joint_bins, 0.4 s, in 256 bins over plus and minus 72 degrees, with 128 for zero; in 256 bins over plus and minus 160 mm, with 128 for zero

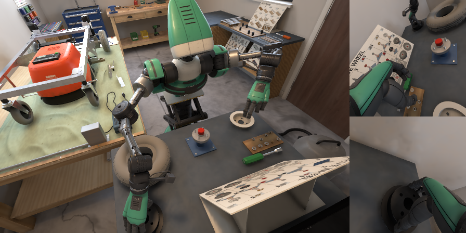R joints 94 45 -64 56 50 -71 40, 730 -432 36, 0 0 -100, 86 -51 0, 96, tips 15 -11 123, 21 102 125, 4 100 126, -12 98 122, -28 96 107. L joints 127 55 -89 106 105 -67 5, 527 113 184, 1 -1 -100, -65 76 -1, 44, tips 16 -17 124, 23 -76 125, 6 -76 125, -10 -40 66, -22 -39 59. Torso joints 147. Base. Camera 939 -349 690, -70 20 -69, 34 94 -7

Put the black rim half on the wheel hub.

137 134 127 150 131 109 137 217 128 128 128 128 128 128 128 128 128 128 128 128 128 128 128 128 128 128 128 128 128 128 118 128 128 128 128 128 128 128 128 128 128 128 128 128 128 128 128 128 128 128
